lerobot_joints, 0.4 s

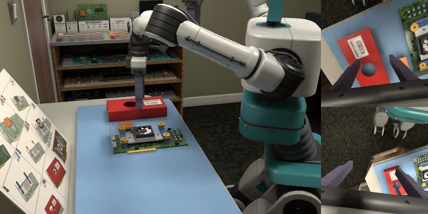R joints 145 38 -106 106 -44 98 -115, 339 -155 1126, 0 0 -100, 0 100 0, 128. L joints 116 13 -114 83 -63 77 -104, 488 42 932, 1 0 -100, -25 97 -1, 88. Torso joints 298. Base. Camera 137 1061 1393, 24 -88 -41, -97 -26 0
{"right_j1.pos": 145.3, "right_j2.pos": 38.0, "right_j3.pos": -106.4, "right_j4.pos": 105.9, "right_j5.pos": -43.9, "right_j6.pos": 97.8, "right_j7.pos": -115.3, "right_grip.pos": 100, "left_j1.pos": 115.5, "left_j2.pos": 13.2, "left_j3.pos": -113.6, "left_j4.pos": 83.1, "left_j5.pos": -62.9, "left_j6.pos": 77.0, "left_j7.pos": -103.8, "left_grip.pos": 69, "t1.pos": 297.7, "forward.pos": 0.0, "left.pos": 0.0, "turn_left.pos": 0.0}

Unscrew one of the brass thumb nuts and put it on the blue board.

{"right_j1.pos": 145.3, "right_j2.pos": 38.0, "right_j3.pos": -106.4, "right_j4.pos": 105.9, "right_j5.pos": -44.0, "right_j6.pos": 97.7, "right_j7.pos": -115.2, "right_grip.pos": 100, "left_j1.pos": 117.7, "left_j2.pos": 28.2, "left_j3.pos": -111.1, "left_j4.pos": 104.5, "left_j5.pos": -68.2, "left_j6.pos": 77.7, "left_j7.pos": -127.9, "left_grip.pos": 37, "t1.pos": 297.8, "forward.pos": -0.1, "left.pos": 0.0, "turn_left.pos": 0.0}
